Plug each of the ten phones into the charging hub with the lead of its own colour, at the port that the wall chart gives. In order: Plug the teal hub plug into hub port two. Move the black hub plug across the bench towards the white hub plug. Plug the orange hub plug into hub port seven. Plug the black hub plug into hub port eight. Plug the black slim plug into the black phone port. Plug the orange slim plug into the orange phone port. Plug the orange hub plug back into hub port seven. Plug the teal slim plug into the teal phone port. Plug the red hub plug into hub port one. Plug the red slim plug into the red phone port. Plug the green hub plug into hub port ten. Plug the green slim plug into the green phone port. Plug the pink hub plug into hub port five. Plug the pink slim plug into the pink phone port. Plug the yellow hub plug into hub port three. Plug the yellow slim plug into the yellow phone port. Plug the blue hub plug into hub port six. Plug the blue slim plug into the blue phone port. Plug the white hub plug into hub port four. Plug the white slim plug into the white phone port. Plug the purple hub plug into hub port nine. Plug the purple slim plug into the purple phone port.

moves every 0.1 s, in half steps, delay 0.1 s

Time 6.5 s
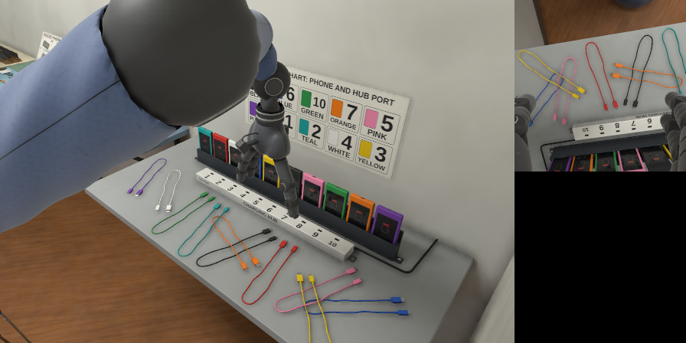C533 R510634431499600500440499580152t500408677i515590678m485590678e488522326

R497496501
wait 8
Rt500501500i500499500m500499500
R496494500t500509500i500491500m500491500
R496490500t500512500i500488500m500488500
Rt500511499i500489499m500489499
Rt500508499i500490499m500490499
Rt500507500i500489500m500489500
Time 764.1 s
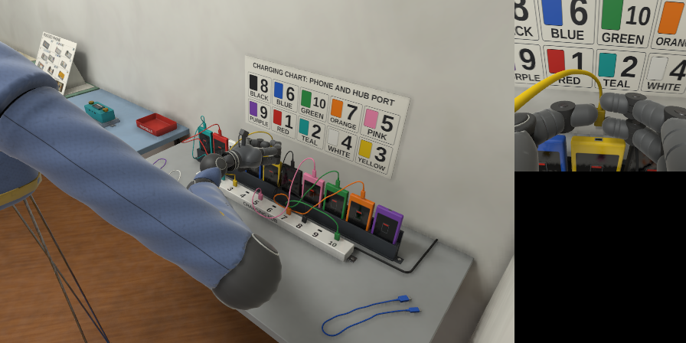C533 R516655524565515575576499435003t500486658i515509661m485513661e498620358

hold
hold
R498500499
R498504499499498502500
R498508499
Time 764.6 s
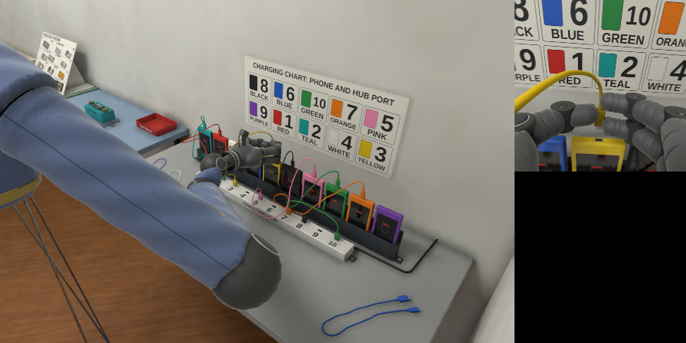C533 R516655524565515575576500435003t500486658i515509661m485513661e498620358

R498508499497496501500
R496508498
R496508498
R496510500
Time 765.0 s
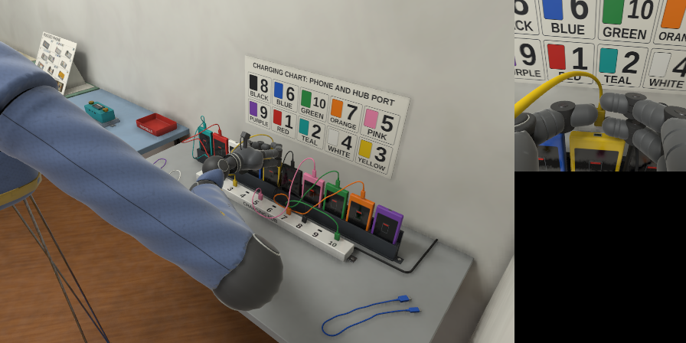C533 R517657524563516576577500436003t500486658i515509661m485513661e499619357

R496508503
R497504501
R497502501
R499502502
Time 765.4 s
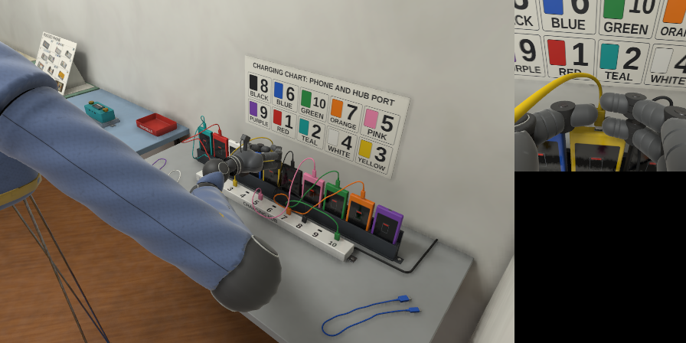C533 R516660524563516576577500437003t500486658i515509661m485513661e498620357

hold
R499500502
R499500502
R501502503
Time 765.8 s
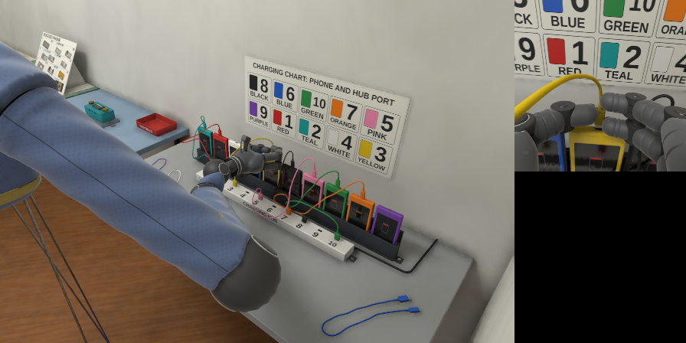C533 R517660524563516576577500437003t500486658i515509661m485513661e498620357

R500502504
R497496501
hold
hold
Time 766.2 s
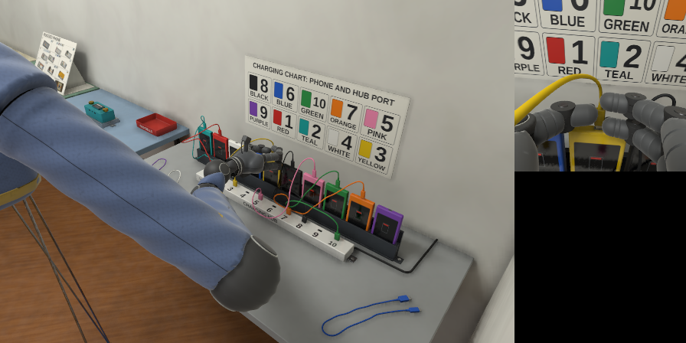C533 R517661524563516576577499436003t500486658i515509661m485513661e498620358

hold
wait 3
R497498501
hold
R496500503
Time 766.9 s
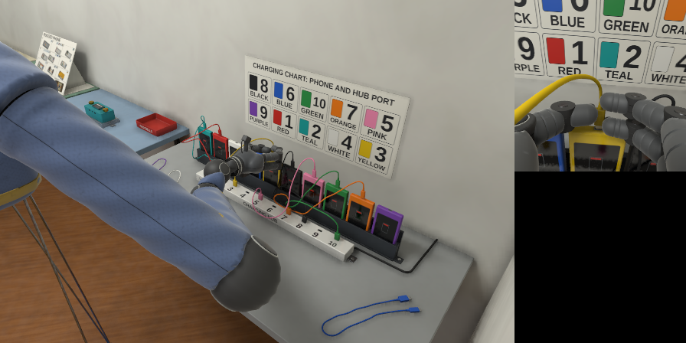C533 R517661524563516576577499436003t500486658i515509661m485513661e498620357

R498502504500498500500
hold
R498496499500500500500
hold
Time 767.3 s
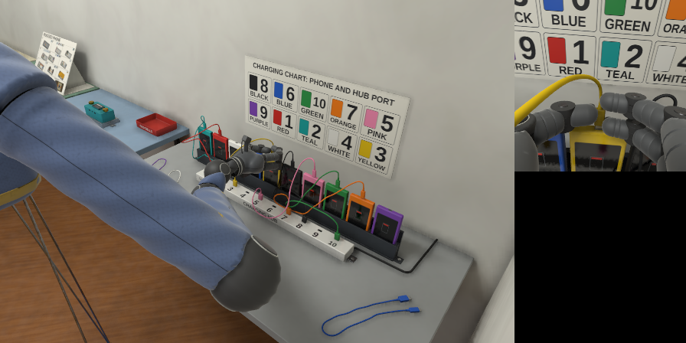C533 R517661525562516577578500437003t500486658i515509661m485513661e498620357

hold
hold
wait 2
R497500501t500516490i500487491m500485492
R497506501t500521486i500482488m500480489
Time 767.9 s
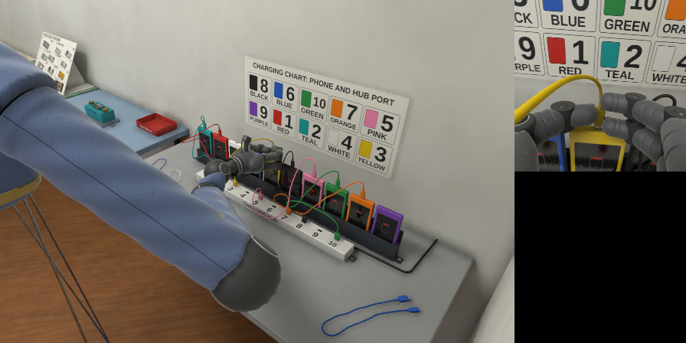C533 R517661525562516577578500437003t500486658i515509661m485513661e498620357

R497514501t500522485i500482487m500480488
R497520501
R498522499499500502500i500481487m500479488
R500514500503500504500
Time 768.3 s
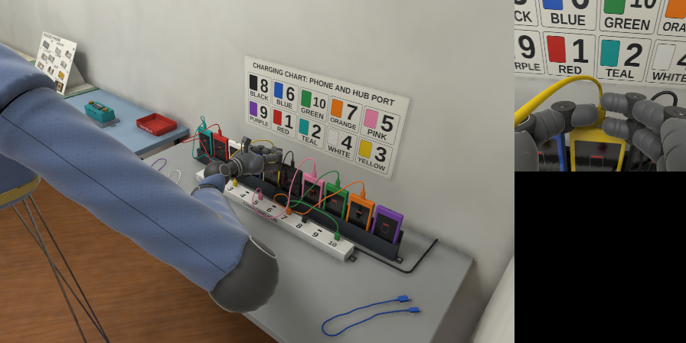C533 R517662524562516576578500437002t500486659i515509661m485514661e497621358

R499514502498500504500
R495516504489500499500
R493516505485500494500
hold
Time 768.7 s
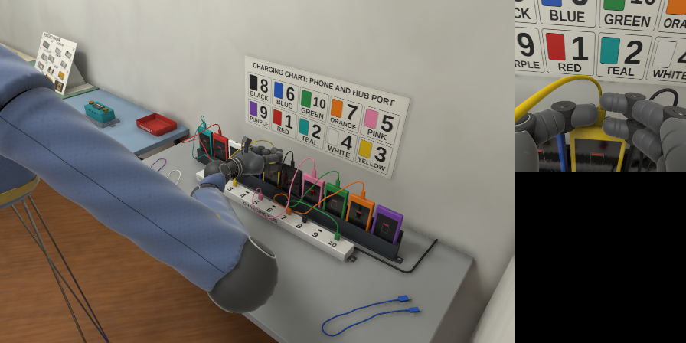C533 R517662525562518576577499437002t500486659i515508661m485514661e498620358

R494514499495500497500
hold
hold
R496506500
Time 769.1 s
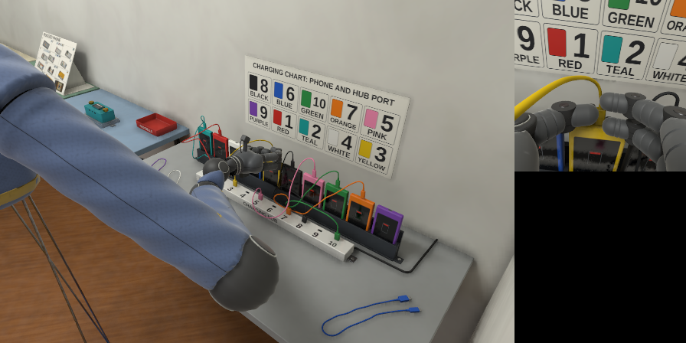C533 R517662525563520575577495437002t500486659i515509661m485514661e498621358

R496500500497498501500t500516489i500487490m500484490
R496498500t500504496i500500496m500495496
Rt500494499i500509498m500504498
Rt500492501i500511499m500506499
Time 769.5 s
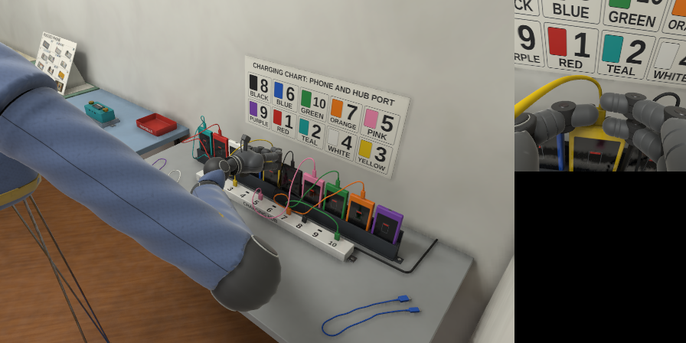C533 R517662525562521575578495437003t500486658i515510660m485514661e498620358

Rt500491502i500511501m500507500
Rt500496501i500505501m500504500
Rm500501500
hold
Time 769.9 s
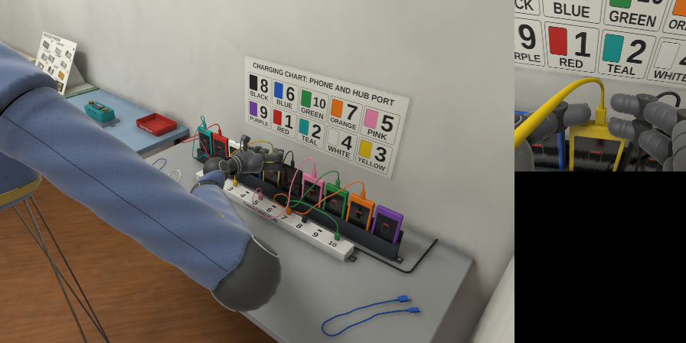C533 R516663525562521575578494437019t500478659i515520660m485520660e498620357

Rt500501500
hold
hold
hold
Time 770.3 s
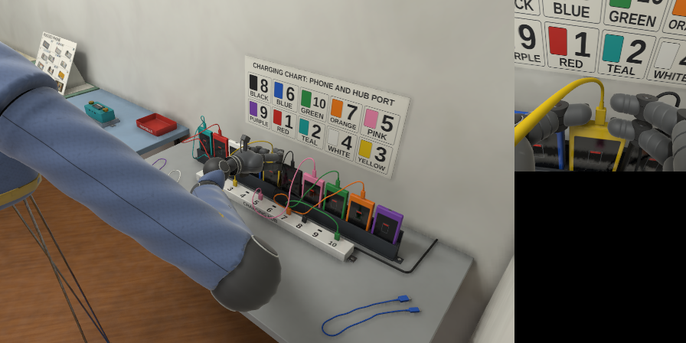C533 R516663525562521575578494437018t500479659i515520660m485520660e498620357

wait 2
R487496486
R478494465
R468492430e496482445
R463488402e495470422
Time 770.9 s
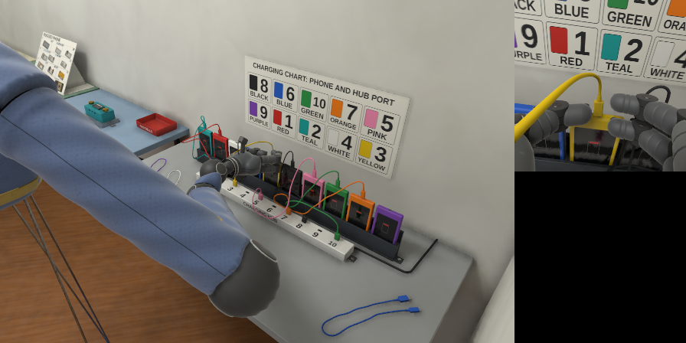C533 R514662520562521575578494437018t500479659i515520660m485520660e497620354

R466488376e492458399
R472488364e488446389
R475486356e491426381
R465478341498490503500e498386359
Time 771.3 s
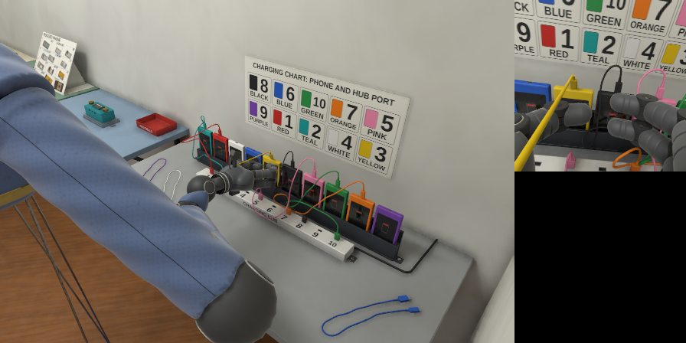C533 R511662497567520571574492433018t500479659i515520660m485519660e495615339

R490490492501500498500e503496499 B500500500
R520474525501500494500
R523500574
hold
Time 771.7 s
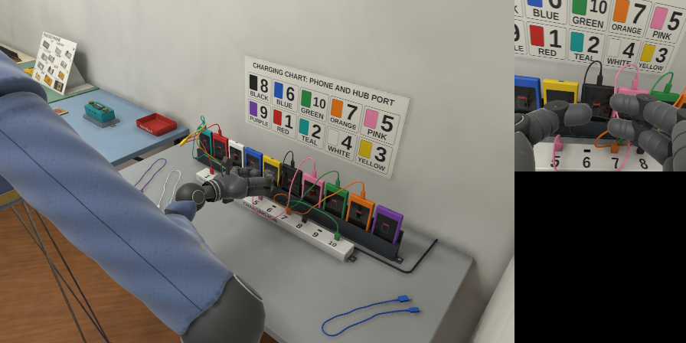C533 R509660489572518567569491428018t500479659i515520660m485519660e492617335

R505502512499494502500
hold
hold
hold
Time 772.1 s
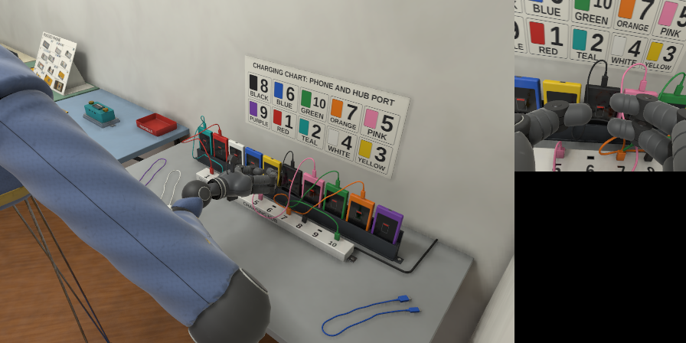C533 R511662492570519569571491430018t500479659i515520660m485519660e493617337

hold
hold
hold
hold
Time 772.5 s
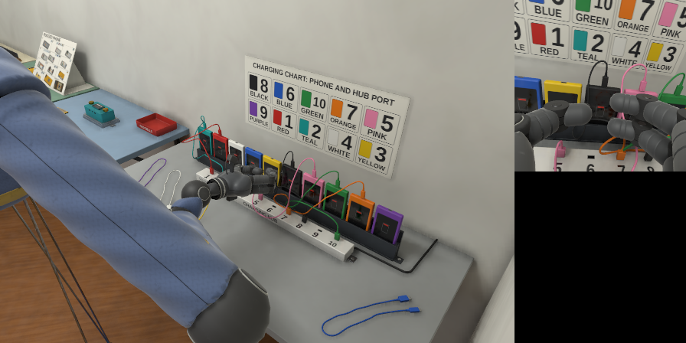C533 R511661492570519569571491430018t500479659i515520660m485519660e493617337

hold
hold
hold
hold
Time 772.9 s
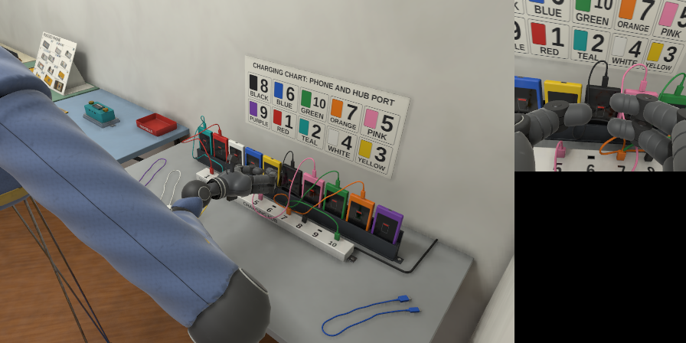C533 R511661492570519569571491430018t500479659i515520660m485519660e493617337

hold
hold
hold
hold
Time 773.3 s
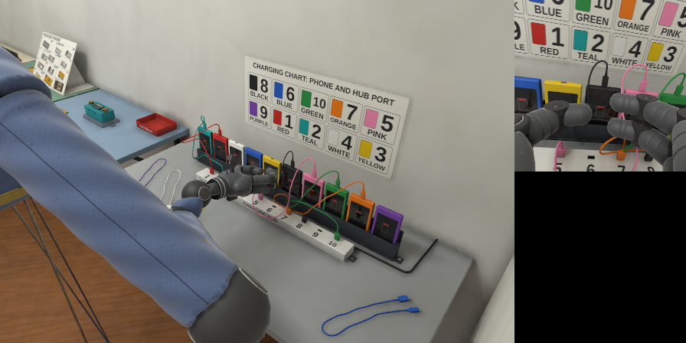C533 R511662492570519569571491430018t500479659i515520660m485519660e493617337

hold
hold
hold
hold
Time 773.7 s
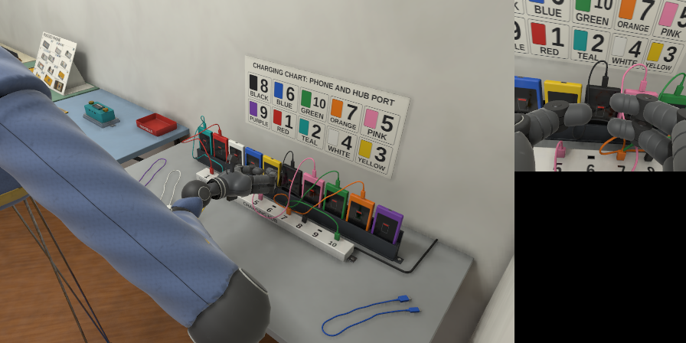C533 R511661492570519569571491430018t500479659i515520660m485519660e493617337

hold
hold
hold
hold
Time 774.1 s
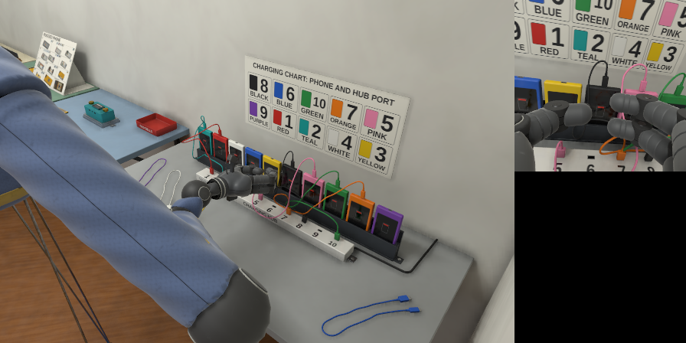C533 R511661492570519569571491430018t500479659i515520660m485519660e493617337

hold
hold
hold
hold
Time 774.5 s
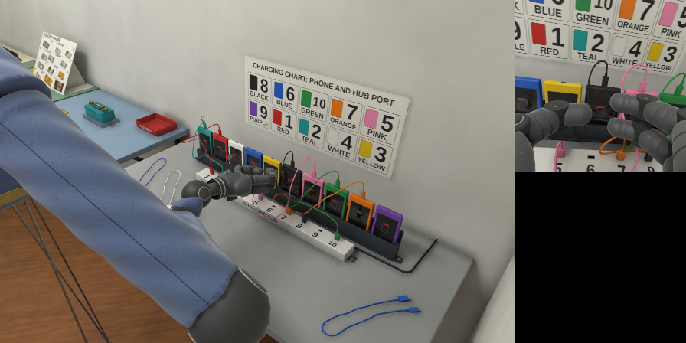C533 R511661492570519569571491430018t500479659i515520660m485519660e493617337

hold
hold
hold
hold
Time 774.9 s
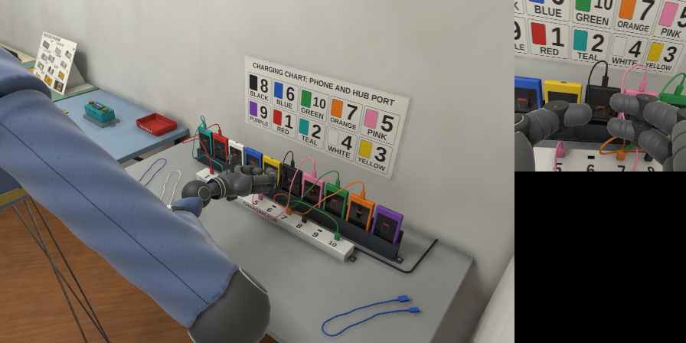C533 R511661492570519569571491430018t500479659i515520660m485519660e493617337

hold
hold
hold
hold
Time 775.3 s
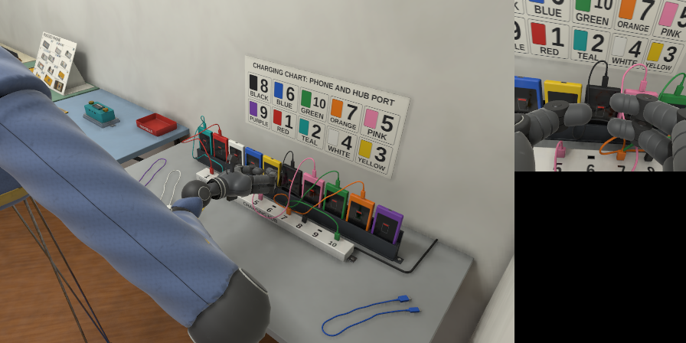C533 R511661492570519569571491430018t500479659i515520660m485519660e493617337

hold
hold
hold
hold
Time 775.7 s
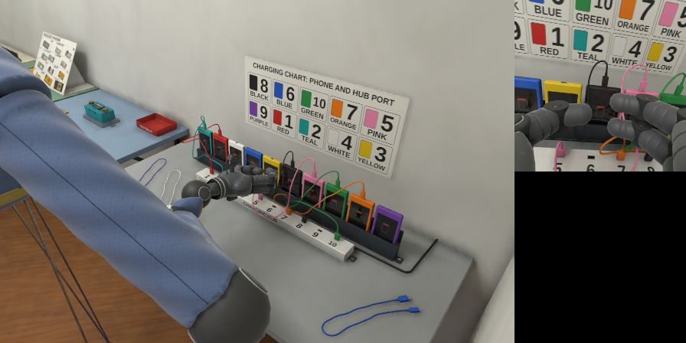C533 R511661492570519569571491430018t500479659i515520660m485519660e493617337

hold
hold
hold
hold
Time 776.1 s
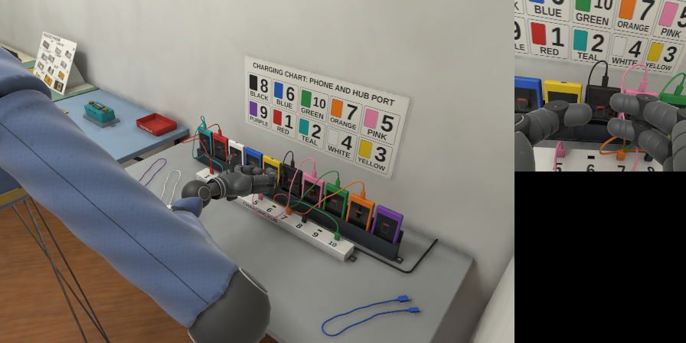C533 R511661492570519569571491430018t500479659i515520660m485519660e493617337

hold
hold
R485494489t500491500i500508500m500509500
R470492479t500484502i500517503m500517503
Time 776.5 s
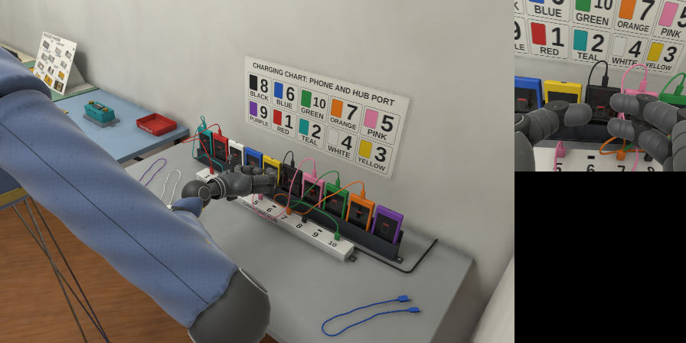C533 R511661492570519569571491430018t500479659i515520660m485520660e493617337

R442500468500498500500t500482508i500524515m500524515
R418512466496494500500t500480517i500520517m500520517e481510476
R409526482477478496500e501478473
R417536502456462492500e528438470
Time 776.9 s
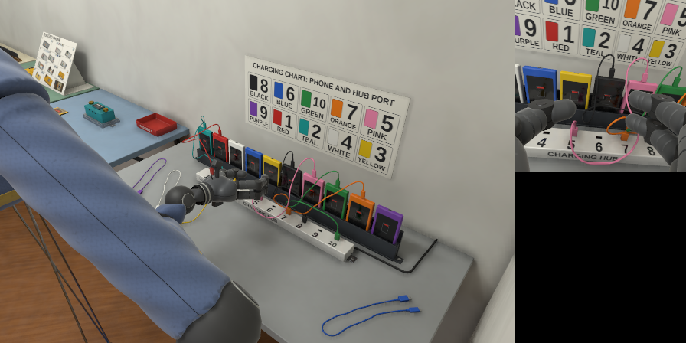C533 R498663486567521571574489434066t500456671i515545675m485545675e490618333

R429536513444452485500e543412471
R437532515442446481500m500500501e549402474
R442526514444444478500e549400482
R443524512447440475500e546406491
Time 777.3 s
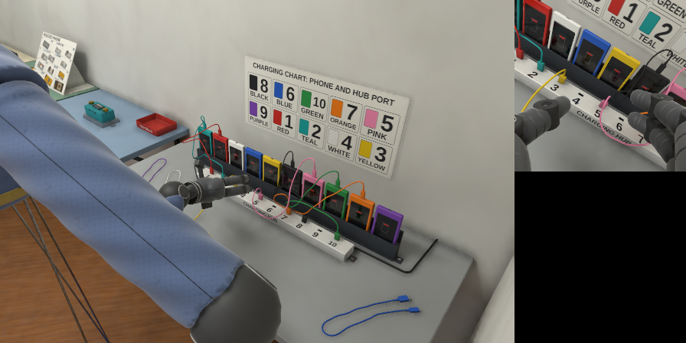C533 R483671489546543578587461471072t500452676i515546678m485547678e496606329

R443520512452438475500e544416504
R442520509454438476500e543428517
R441518511455436475500e544440536
R439518512456432473500e545450559
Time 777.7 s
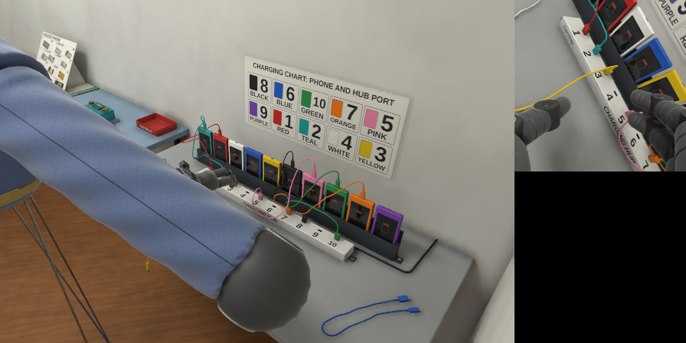C533 R471676491523562575579443523072t500452676i515546678m485547678e504593331

R431518512456430473500
R427518512456428473500
R425518511456430476500
R423516510458432477500e543480657
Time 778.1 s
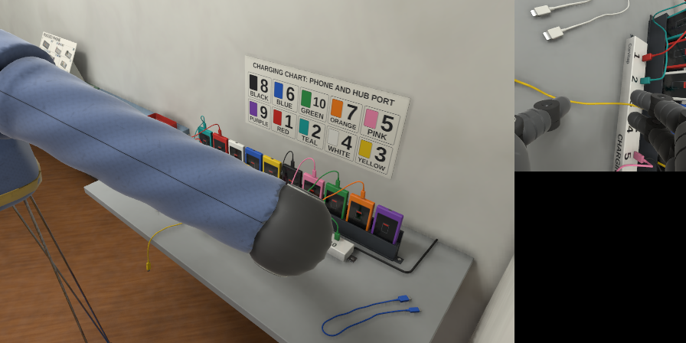C533 R455681493504579561543444571072t500452676i515546678m485547678e513587347

R423516510461438480500e530496663
R422518509462444481500e511528657
R423520507466452483500e496538656
R426522505473466487500
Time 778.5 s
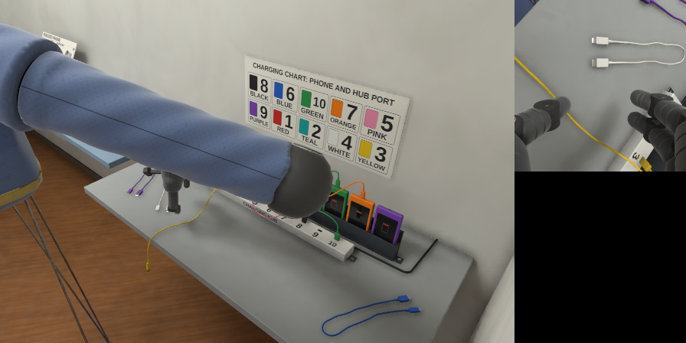C533 R439686494494592539500461592072t500452676i515546678m485547678e518589377

R436526503479480488500
R459526500488490493500
R479522500
R494524499
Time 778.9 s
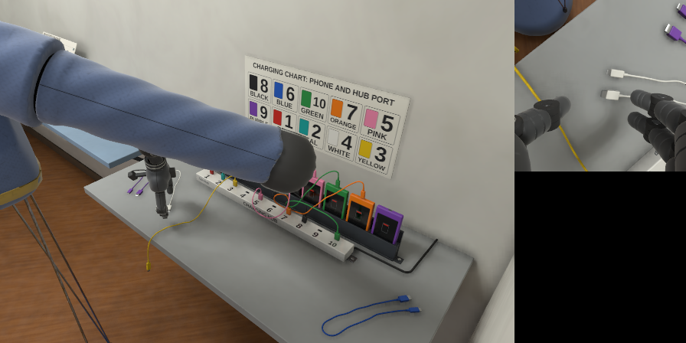C533 R429691494495596527486472595072t500452676i515546678m485547678e515594401

R497528501498500499500
R500530500e491524483
R501524498e491526472
R508512490e495516463
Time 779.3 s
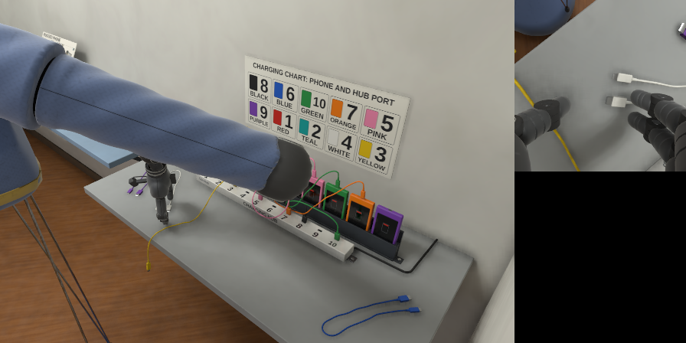C533 R428698494495596526485473595072t500452676i515546678m485547678e514598401

R515500485e504500461
R522498480e508490452
R527498476t500499501e510486446
R532500472
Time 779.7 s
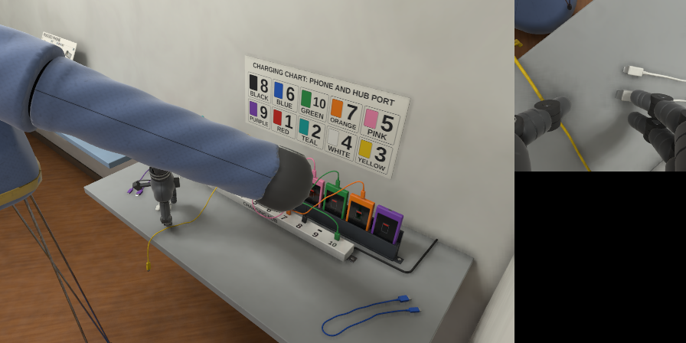C533 R432698491495596526485473595071t500453676i515546678m485547678e514600395

R535500469t500498501
R540500465
R542500462
R543500460t500496500
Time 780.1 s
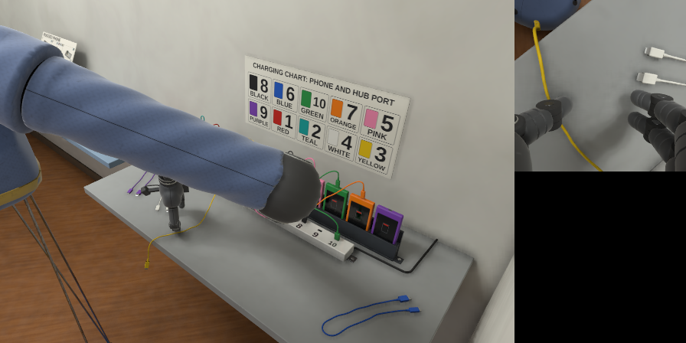C533 R441698484495596526485474595070t500454677i515546678m485547678e515596383

R543500460t500495500
R542500462e502472426
R542500462e502468430
R544500463
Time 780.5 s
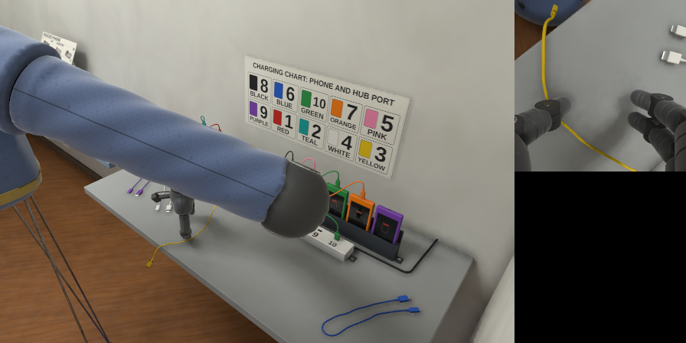C533 R450698476495596526485474595071t500453676i515546678m485547678e516592369

R545500461t500496501
R545500461
R544502463
R544502463
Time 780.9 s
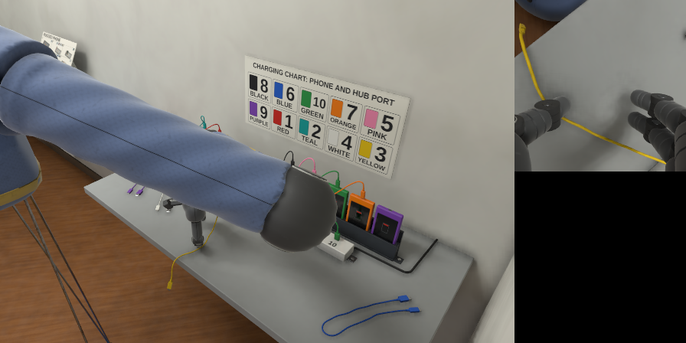C533 R460698469495596526485473595071t500453677i515546678m485547678e516586356

R547502464t500495500
R547502464
R547502464t500494500
R546502462e490468444
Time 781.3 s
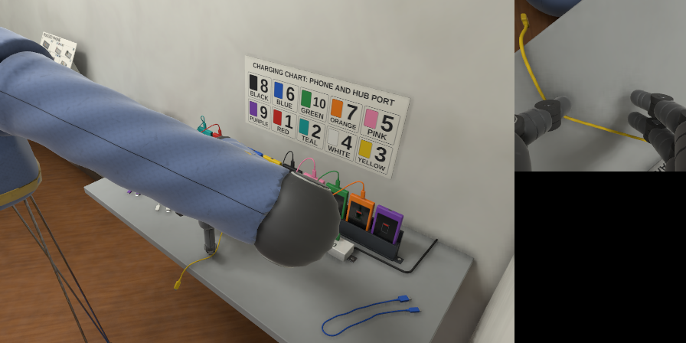C533 R470698461495596526485474595071t500453676i515546678m485547678e514581345

R545502464
R545502465t500493501
R544502467
R544502467
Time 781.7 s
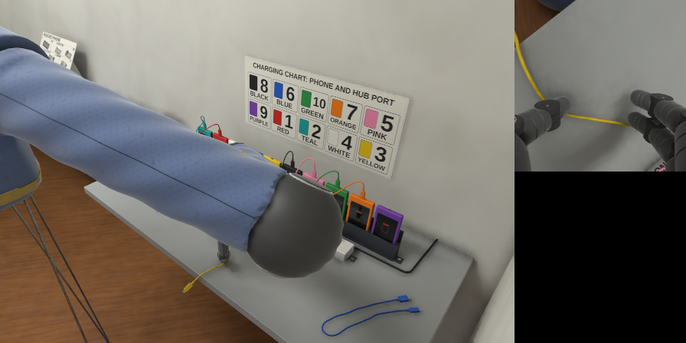C533 R479698454495596526485474595071t500453676i515546678m485547678e513576336

R544502467
R541502468t500493501
R540502470
R538502473
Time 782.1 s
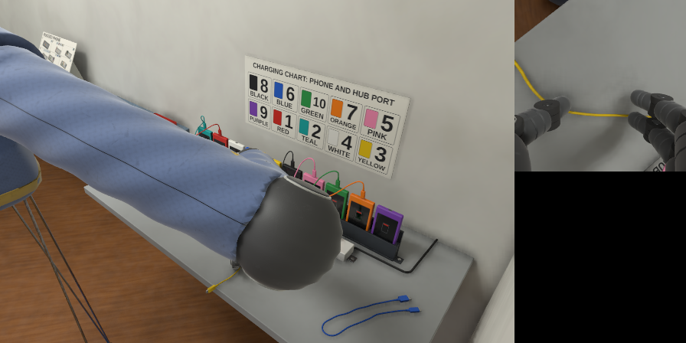C533 R488698448495596526485474595072t500452677i515546678m485547678e510572328

R537502475
R534502476
R537502475
R534504476
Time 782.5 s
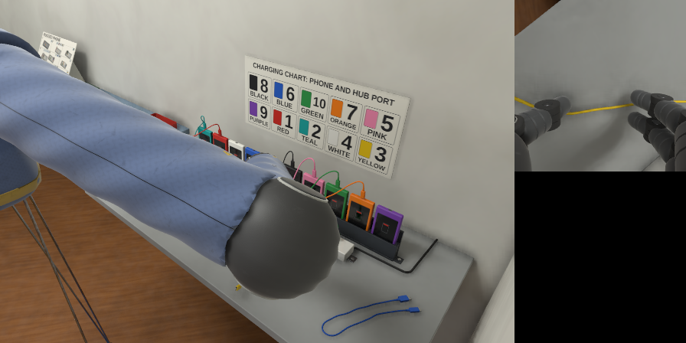C533 R496698443495596526486474595072t500452677i515546678m485547678e509569323

R531504476
R529504477
R528504479e494486483
R527504481e494486485
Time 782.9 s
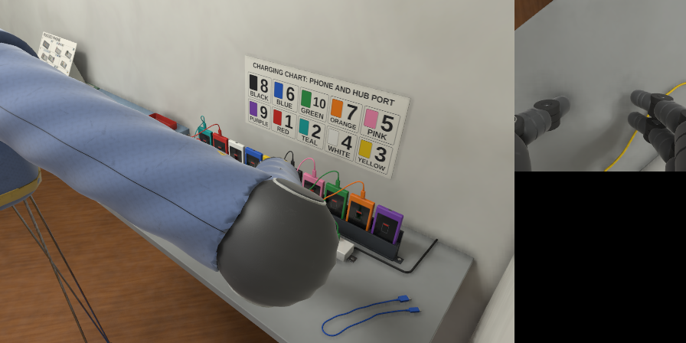C533 R503698438495596526485474595072t500452677i515546678m485547678e507566319

R527504481
R524504481
R521502482
R517500486
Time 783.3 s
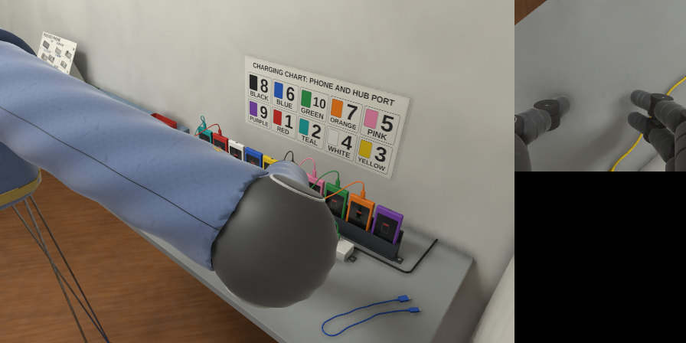C533 R509698435495597526485474595072t500452677i515546678m485547678e506564317

R509492491t500494500
R500478496
R495460497t500499500
R493444501t500504500
